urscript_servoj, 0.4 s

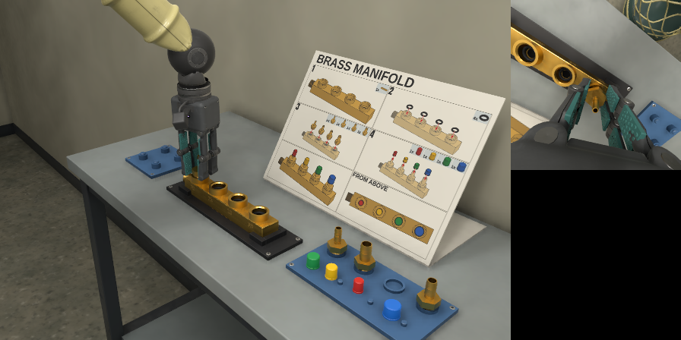R joints 153 -12 -10 113 23 -42 146, 677 -226 72, 2 0 -100, -24 97 -1, 30. Torso joints 527. Camera 126 -1006 537, 60 66 -45, 74 -67 0
servoj([2.6636, -0.2147, -0.1709, 1.9750, 0.4022, -0.7374, 2.5397])
rq_move(187)
set_torso([0.527])

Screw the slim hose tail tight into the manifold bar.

servoj([2.6644, -0.2154, -0.1698, 1.9743, 0.4011, -0.7386, 2.5398])
rq_move(162)
